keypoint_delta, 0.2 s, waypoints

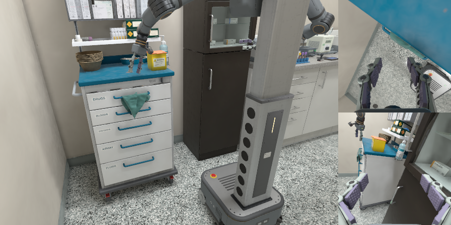R 506 180 1549, -99 7 9, 7 -26 96, 106. L -211 271 1224, -29 95 -15, 54 29 79, 56. Camera 1297, -1 41 91, 100 3 0

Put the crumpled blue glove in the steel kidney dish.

R500500500 L497459540475493519464489529
